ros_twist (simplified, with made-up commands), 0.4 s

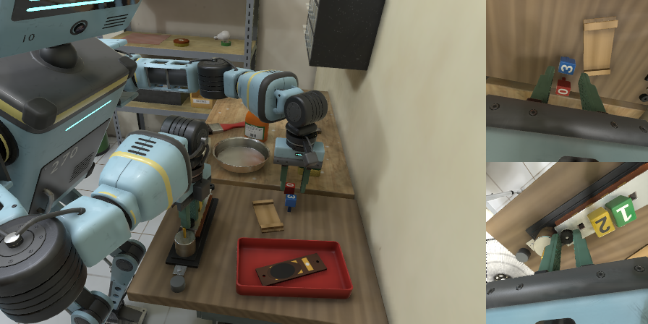R 446 -101 68, 0 0 -100, 25 97 0, 20. L 658 61 84, 0 0 -100, -100 -9 0, 39. Base. Camera 655 -587 563, -16 82 -55, 97 22 4

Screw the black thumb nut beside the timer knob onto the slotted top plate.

right_twist: {linear: {x: -0.001, y: 0.001, z: -0.001}, angular: {x: -0.01, y: -0.01, z: -2.05}}
right_gripper: {position: 0.016}
left_twist: {linear: {x: 0.000, y: 0.000, z: 0.000}, angular: {x: 0.00, y: 0.00, z: 0.00}}
left_gripper: {position: 0.039}
cmd_vel: {linear: {x: 0.000, y: 0.000}, angular: {z: 0.000}}
